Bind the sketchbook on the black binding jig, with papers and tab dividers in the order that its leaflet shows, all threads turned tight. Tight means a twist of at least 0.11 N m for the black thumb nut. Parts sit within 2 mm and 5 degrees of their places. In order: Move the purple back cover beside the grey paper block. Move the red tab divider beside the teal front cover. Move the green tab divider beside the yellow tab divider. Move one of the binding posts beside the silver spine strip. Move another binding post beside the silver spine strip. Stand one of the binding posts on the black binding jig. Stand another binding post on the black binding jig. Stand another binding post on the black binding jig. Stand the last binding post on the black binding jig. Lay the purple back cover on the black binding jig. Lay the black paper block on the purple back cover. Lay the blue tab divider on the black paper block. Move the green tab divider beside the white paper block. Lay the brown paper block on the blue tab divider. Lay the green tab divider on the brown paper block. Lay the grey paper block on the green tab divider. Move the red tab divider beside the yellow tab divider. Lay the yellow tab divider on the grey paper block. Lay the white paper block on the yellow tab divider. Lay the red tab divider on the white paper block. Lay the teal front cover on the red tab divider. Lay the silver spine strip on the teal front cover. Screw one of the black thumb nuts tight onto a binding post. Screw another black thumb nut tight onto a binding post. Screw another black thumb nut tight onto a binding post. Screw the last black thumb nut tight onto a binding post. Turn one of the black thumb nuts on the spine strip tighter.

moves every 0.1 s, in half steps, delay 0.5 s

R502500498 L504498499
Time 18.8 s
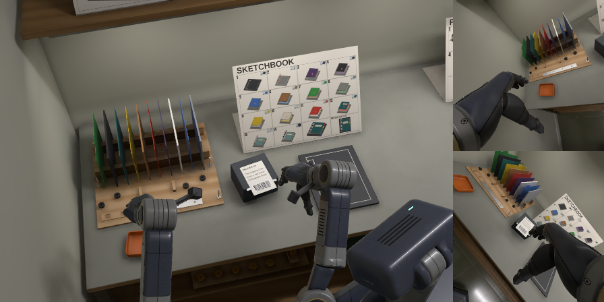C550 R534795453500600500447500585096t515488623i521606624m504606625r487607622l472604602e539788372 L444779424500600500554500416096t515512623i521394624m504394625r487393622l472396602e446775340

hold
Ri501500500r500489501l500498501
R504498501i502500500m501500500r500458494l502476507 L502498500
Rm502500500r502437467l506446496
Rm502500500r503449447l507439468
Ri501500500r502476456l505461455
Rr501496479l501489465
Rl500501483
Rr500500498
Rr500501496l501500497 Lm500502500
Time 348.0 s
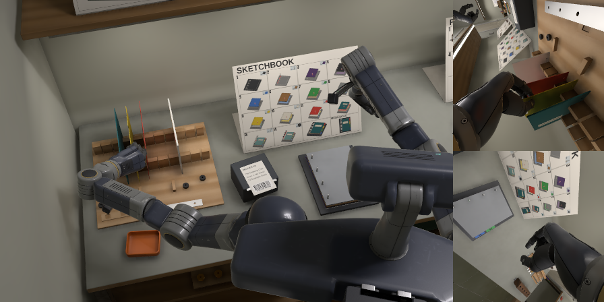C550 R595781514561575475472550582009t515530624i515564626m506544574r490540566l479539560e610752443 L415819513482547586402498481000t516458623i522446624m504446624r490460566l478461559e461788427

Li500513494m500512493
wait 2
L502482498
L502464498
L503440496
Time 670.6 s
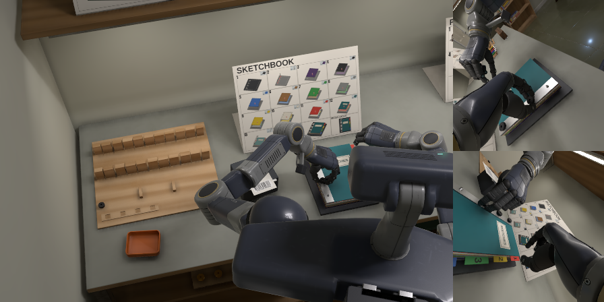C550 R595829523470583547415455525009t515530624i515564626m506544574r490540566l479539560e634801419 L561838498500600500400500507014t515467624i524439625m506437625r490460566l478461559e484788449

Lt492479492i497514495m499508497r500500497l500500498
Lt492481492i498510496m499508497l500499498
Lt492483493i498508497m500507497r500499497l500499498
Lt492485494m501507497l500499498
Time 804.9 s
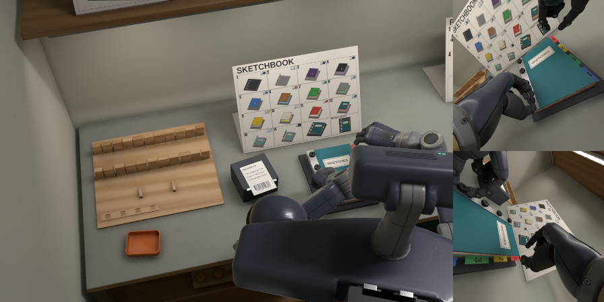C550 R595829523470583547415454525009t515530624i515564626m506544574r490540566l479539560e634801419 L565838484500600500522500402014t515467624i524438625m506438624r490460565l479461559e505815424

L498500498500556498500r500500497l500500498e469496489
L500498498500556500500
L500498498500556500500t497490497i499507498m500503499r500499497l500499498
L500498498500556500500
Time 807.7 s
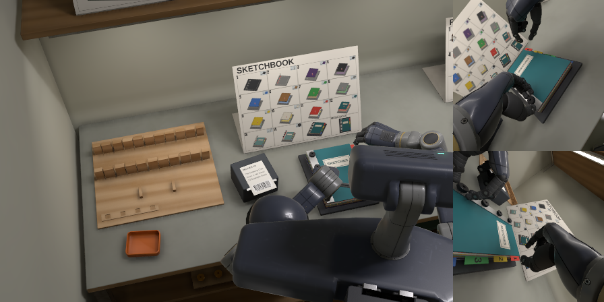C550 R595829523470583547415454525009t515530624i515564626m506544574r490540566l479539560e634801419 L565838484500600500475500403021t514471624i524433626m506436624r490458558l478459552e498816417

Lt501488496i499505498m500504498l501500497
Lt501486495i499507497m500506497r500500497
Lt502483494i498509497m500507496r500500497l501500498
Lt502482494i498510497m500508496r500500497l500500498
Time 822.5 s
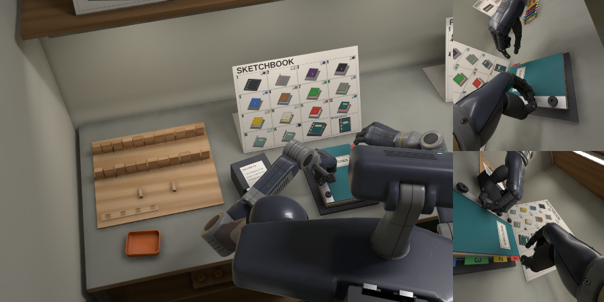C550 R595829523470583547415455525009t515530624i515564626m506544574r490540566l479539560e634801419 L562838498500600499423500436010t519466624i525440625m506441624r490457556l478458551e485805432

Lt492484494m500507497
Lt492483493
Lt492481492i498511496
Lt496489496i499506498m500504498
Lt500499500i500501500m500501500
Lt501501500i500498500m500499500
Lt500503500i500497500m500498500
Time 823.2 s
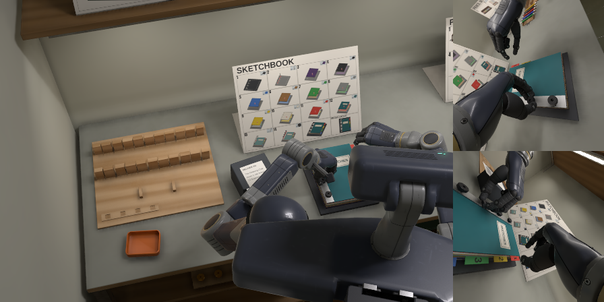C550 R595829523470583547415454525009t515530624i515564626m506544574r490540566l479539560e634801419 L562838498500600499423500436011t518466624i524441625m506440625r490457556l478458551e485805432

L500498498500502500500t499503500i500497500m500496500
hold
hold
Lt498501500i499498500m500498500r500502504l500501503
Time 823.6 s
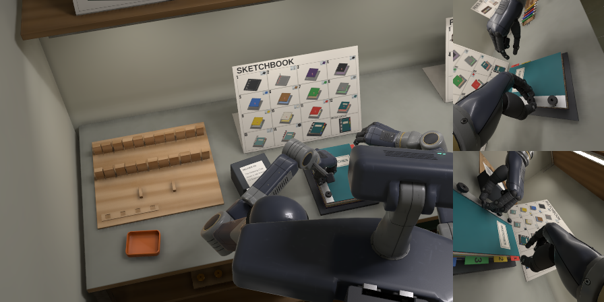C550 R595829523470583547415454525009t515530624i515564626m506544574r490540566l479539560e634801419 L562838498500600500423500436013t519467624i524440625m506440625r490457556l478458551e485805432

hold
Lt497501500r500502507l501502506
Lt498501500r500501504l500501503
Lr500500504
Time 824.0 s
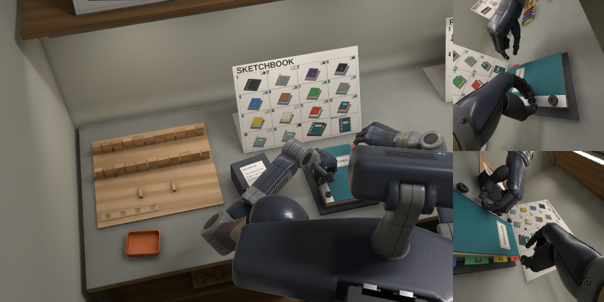C550 R595829523470583547415455525009t515530624i515564626m506544574r490540566l479539560e634801419 L562838498500600500423500437019t518470624i524436625m506436625r490457556l478458551e485805432

Lr500500502l500500502
L500494498t500501500i500499500m500499500r500500502
L500482498r500500502
L500472500500496500500l500500502
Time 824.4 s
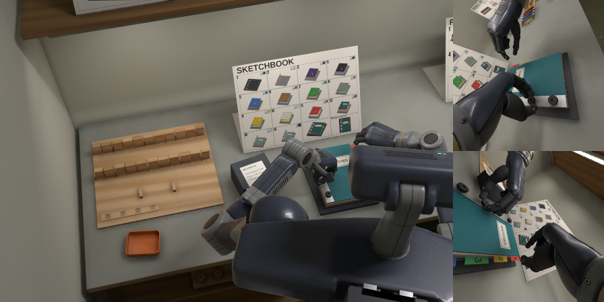C550 R595829523470583547415454525009t515530624i515564626m506544574r490540566l479539560e634801419 L562838498500600499423500437022t516471624i523435625m506434625r490459561l479460555e485805432

L497472508500486500500r500501501
L496478515502476500500l501500501
L495488519502470500500l501500501
L497496520500466500500
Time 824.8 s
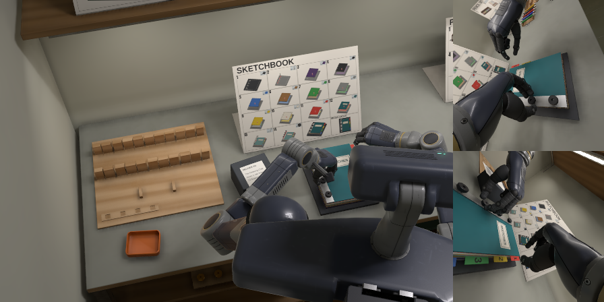C550 R595829523470583547415455525009t515530624i515564626m506544574r490540566l479539560e634801419 L562837498500600499423500437023t515472624i523434625m506434625r490459565l478461558e485804432

L497498522500466500500
L495498521500468500500
L495498521500466500500e514494516
L497498522500466500500
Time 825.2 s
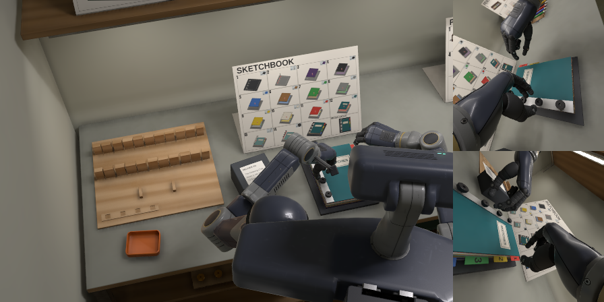C550 R595829523470583547415455525009t515530624i515564626m506544574r490540566l479539560e634801419 L561832501500600500434500425024t515472624i523434625m506434625r490460566l479461559e486804434

L495498521502468502500
L495502517502474502500
L498512510500484500500
L500514502500492500500
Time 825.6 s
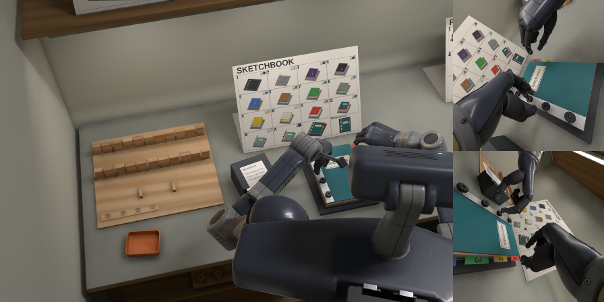C550 R595829523470583547415455525009t515530624i515564626m506544574r490540566l479539560e634801419 L560832506501600499455500410024t515472624i523434625m506434625r490460566l479461560e489804436

L500508498
hold
hold
L500506500
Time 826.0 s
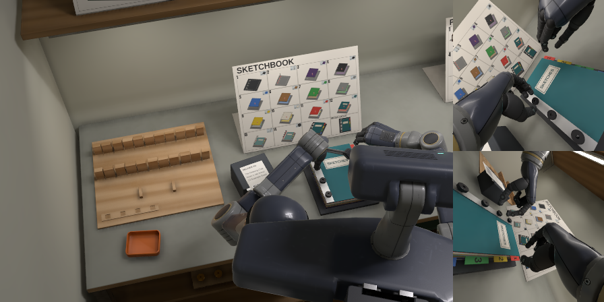C550 R595829523470583547415454525009t515530624i515564626m506544574r490540566l479539560e634801419 L559833511500600499473500404024t515472624i523434625m506434625r490460566l479461560e493804438

L500512500
L500516498
L500514498
L500510498
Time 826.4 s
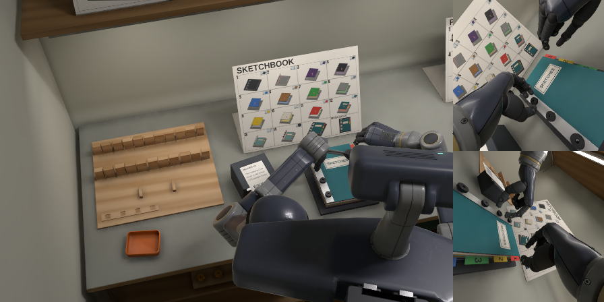C550 R595829523470583547415454525009t515530624i515564626m506544574r490540566l479539560e634801419 L559834511500600500475500403024t515472624i523434625m506434625r490460566l479461560e493804438

hold
hold
hold
Lt500497500i500505500m500504500
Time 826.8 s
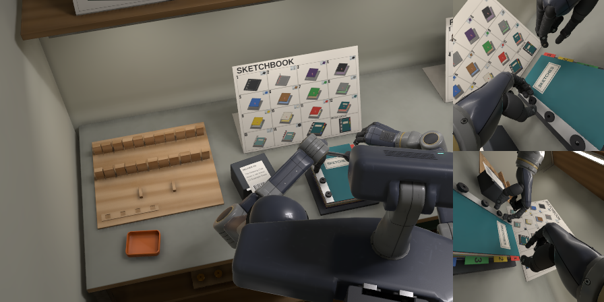C550 R595829523470583547415454525009t515530624i515564626m506544574r490540566l479539560e634801419 L559838511500600500475500403024t515472624i523434625m506434625r490460566l479461560e493805436

hold
Lt500497500i500505500m500504500
Lt500497501i500505500m500504501
Lm500504500
Lt500497499i500503499m500501499
Lt501489496i499506497m500504497r500499498l500500498
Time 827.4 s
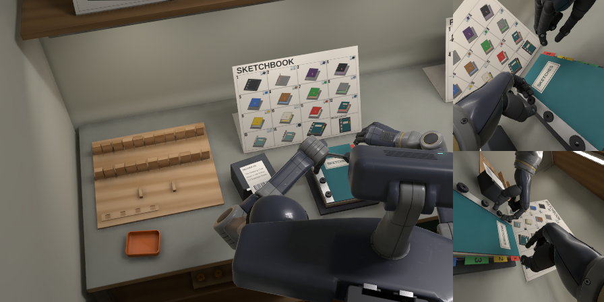C550 R595829523470583547415454525009t515530624i515564626m506544574r490540566l479539560e634801419 L559838511500600500475500403020t515471624i524436626m506435625r490460566l479461560e494805436

Lt501483493i498509496m500507496r500500497
Lt501484494l501500497
Lt501482494i498510497m499508497r500500497
Lt502481493r500500497l501500497
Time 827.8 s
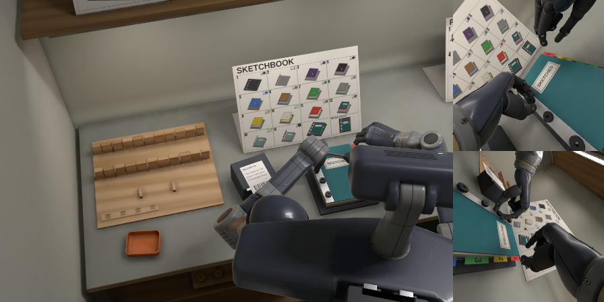C550 R595829523470583547415454525009t515530624i515564626m506544574r490540566l479539560e634801419 L559838511500600500475500403015t515469625i524440626m506439625r490460566l479461560e494805436

Lt502480493i498511496m499509496r500500497
Lr500500497l500500498
L498498498500510500500i498511496r500500497l500500498
L498498498500526500500
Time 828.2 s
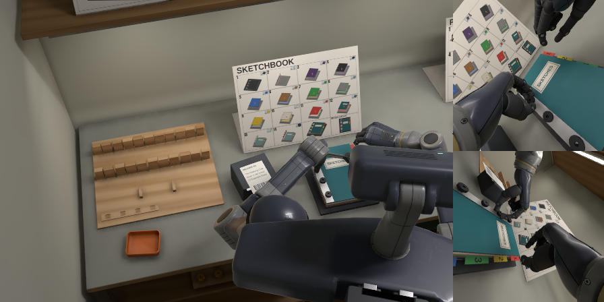C550 R595829523470583547415454525009t515530624i515564626m506544574r490540566l479539560e634801419 L559838511500600500475500403012t515467623i524440625m506440624r490460563l479461557e494805436

L498498498500536500500t501481494m500508497r499499498l500499498
L498498498500540500500t501480493e476484508
L500498498500542500500t500478492i498513496m500509497
L500498498500542498500t499482493i498512496m500507497r500499499l500499499
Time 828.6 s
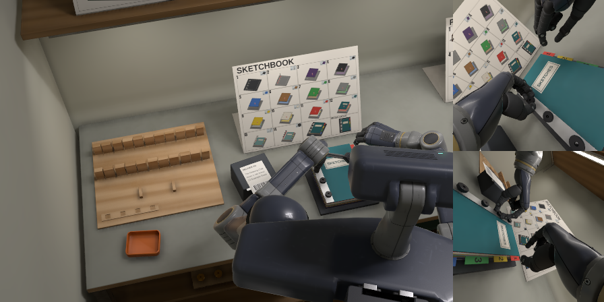C550 R595829523470583547415454525009t515530624i515564626m506544574r490540566l479539560e634801419 L559838511500600500472500404011t516467624i524441625m506440624r491460559l479461554e493805436

L500498498500542498500t498485494i498511496m500505498
L500498498500540500500t497486495i498510496m500504498r500499499l500499499
L500496498500532500500t496485495i498511496r500498499
Lt496483494i498513496m501505498
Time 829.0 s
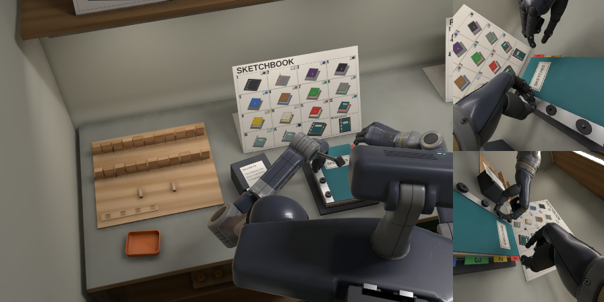C550 R595829523470583547415454525009t515530624i515564626m506544574r490540566l479539560e634801419 L559838511500600500445500416011t517467624i524439625m506442624r490459557l479459552e488803437

Lt496480492i498515495m501506497
hold
Lt499480493i497516495m500506498
Lt500482493m500505498
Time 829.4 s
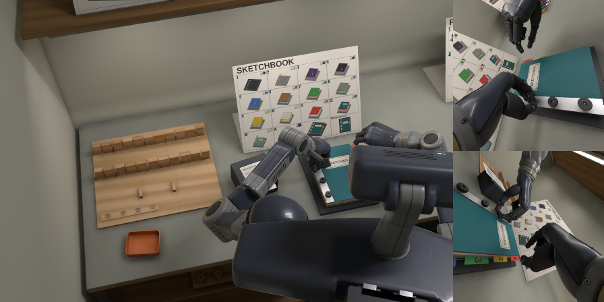C550 R595829523470583547415455525009t515530624i515564626m506544574r490540566l479539560e634801419 L559838511500600500424500435011t519466624i524439626m505442624r490458556l478458551e486800439

Lt500483494
Lt499485495i497513496m500503499
Lt499486496i498512496m500502499
Lt499488496i498511496
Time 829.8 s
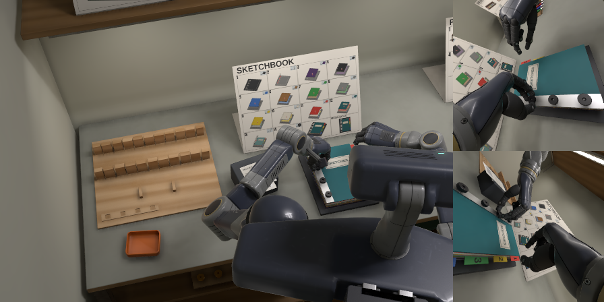C550 R595829523470583547415455525009t515530624i515564626m506544574r490540566l479539560e634801419 L559838511500600500423500436010t515466623i525439626m506443624r490457556l478458551e486799439

Lt500493498i499506498m500501500
Lt500499500i499500500m500501500
Lt500501500i499499500m500499500
Lt500502500i500498500m500497500
Lt500503500i500497500m500496500
Lt500504500i500494500m500494500r500501502l500501501
Lt500504500i499496499m500494500r500502504l501502503
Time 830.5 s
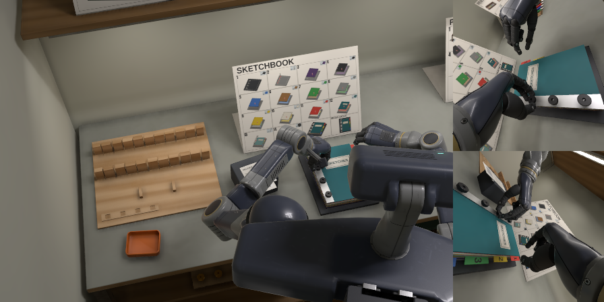C550 R595829523470583547415455525009t515530624i515564626m506544574r490540566l479539560e634801419 L559838511500600500423500436012t515467624i525438626m506443625r490457556l478458551e486799439

Lt500502500i499499499r500501503l501502506
Lr500501506l500500504
Li500502499l500500502
Li500501500r500501505l500500502
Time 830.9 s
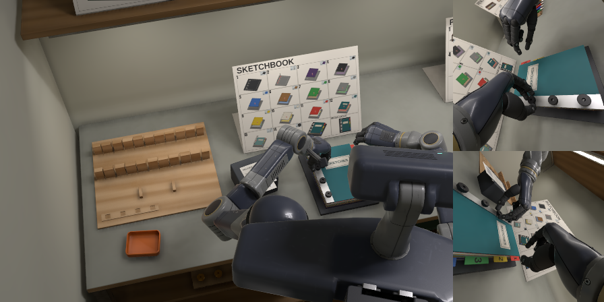C550 R595829523470583547415455525009t515530624i515564626m506544574r490540566l479539560e634801419 L559838511500600500423500436019t515470624i524434627m506438625r490457556l478458551e486799439

hold
Lr500500502
Ll500500502
hold
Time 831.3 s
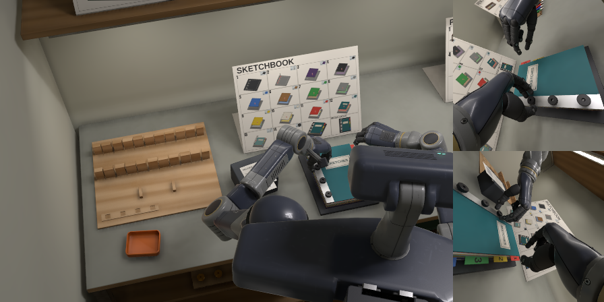C550 R595829523470583547415455525009t515530624i515564626m506544574r490540566l479539560e634801419 L559838511500600500423500436024t515473624i523433625m506434625r490459563l478460556e486799439

L500500498500498500500i500501500m500501500r500500501
L501500496500492500500
L501500496500476500500l501501500
L501498496500450502500
L503496496500432502500e522518489
L503498496502426500500
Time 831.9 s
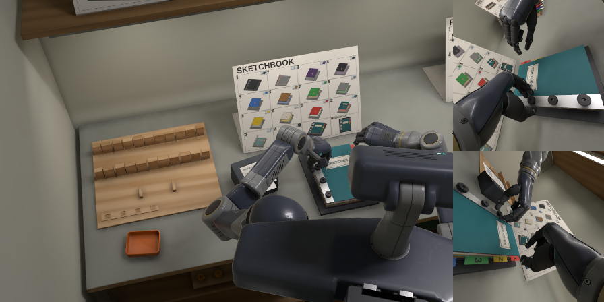C550 R595829523470583547415455525009t515530624i515564626m506544574r490540566l479539560e634801419 L559838511500600500423500436024t515473624i524434626m506434625r490460566l478460559e486799439

L500500498502438500500
L500500498502468500500
hold
hold
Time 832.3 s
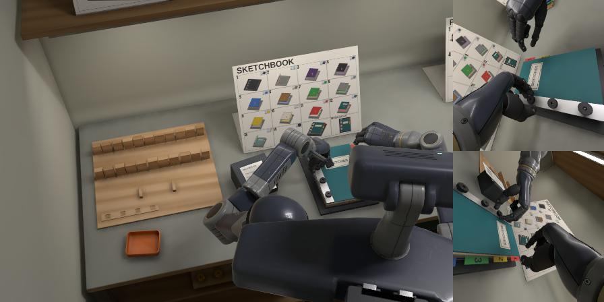C550 R595829523470583547415455525009t515530624i515564626m506544574r490540566l479539560e634801419 L559838511500600499443499418023t515473624i524435626m506435625r490460566l479461559e489803437

hold
Lt500496500i500506500m500504500
hold
Lt500496500i500506499m500504500
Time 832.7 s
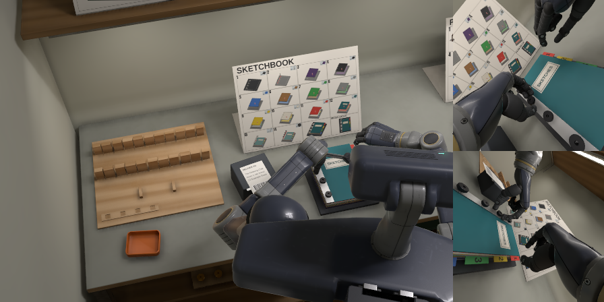C550 R595829523470583547415454525009t515530624i515564626m506544574r490540566l479539560e634801419 L559838511500600500475500403023t515473624i524435626m506435625r490460566l479461559e493805436

Lt500496500i500501499m500504500
Lt500497499i500504499m500501500
Lt501485495i498509497m500506497r500500498l500499498
Lt502478492i498513496m500509495r500500497
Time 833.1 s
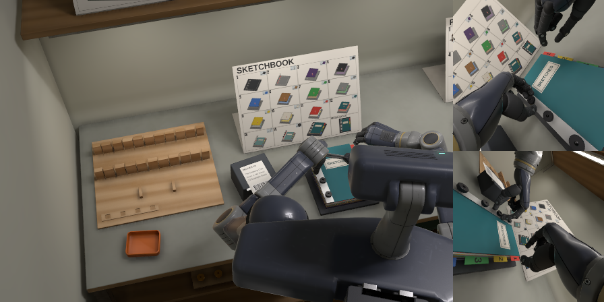C550 R595829523470583547415454525009t515530624i515564626m506544574r490540566l479539560e634801419 L559838511500600500475500403017t515470624i524438626m506438625r490460566l479461559e493805436

Lt502480493l501500497
Lt502480493i498513496m499509496r500500497l501500497
Li497512496r500500497
Lt502481493l500500498
Lt502482494i497511496m500507497r500500497l500500498
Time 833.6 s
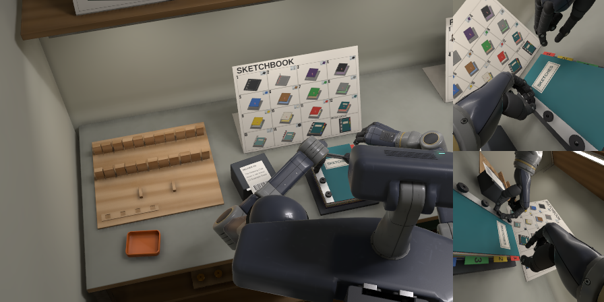C550 R595829523470583547415454525009t515530624i515564626m506544574r490540566l479539560e634801419 L559838511500600500475500403012t515467624i524440625m506440624r490460565l479460558e493805436

Lt502483494i498511496l500500498
Lt502484494r500500497l500499498
Li498510496l500499498
Lr499499498
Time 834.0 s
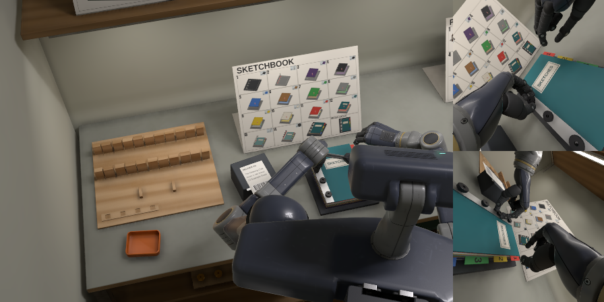C550 R595829523470583547415454525009t515530624i515564626m506544574r490540566l479539560e634801419 L559838511500600500475500403011t515467624i524441626m505441624r491460561l479461555e493805436

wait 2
L500498498500516500500m500506498r500499499l500499499
L500498498500534500500
L498498498500542500500e474484508
L498498498500542500500t500484495r500498499
L498500498500540500500
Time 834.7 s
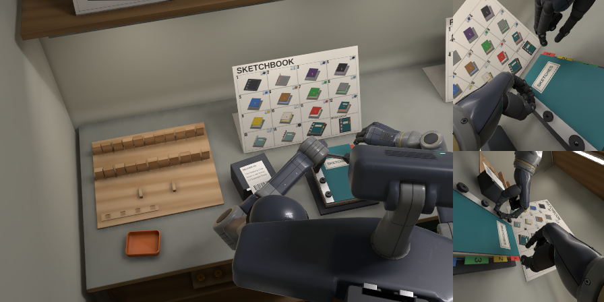C550 R595829523470583547415454525009t515530624i515564626m506544574r490540566l479539560e634801419 L559838511500600500475500403011t515467624i524440625m505440624r490459557l479459552e493805436

L500498498500540500500t498485495
L500498498500542500500t497484494i498513496
L500498498500540500500t497481493i498514495m501506497
L500498498500524500500t497479492i498515495
